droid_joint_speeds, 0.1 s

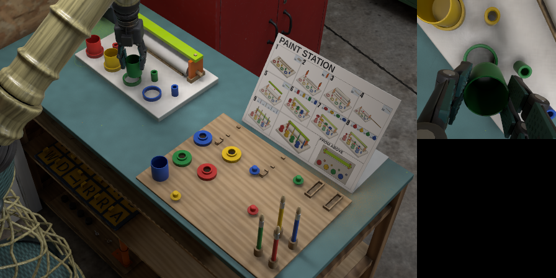R joints 130 4 37 107 -49 -42 21, 663 55 122, 1 -1 -100, 69 -72 1, 48. Torso joints 619. Base. Camera -153 -1259 1407, 44 51 -73, 76 -65 0

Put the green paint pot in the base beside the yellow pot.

[-0.07, -0.10, 0.01, -0.06, -0.01, 0.04, 0.07, 0.66, 0.001, 0.000, 0.000, 0.00]
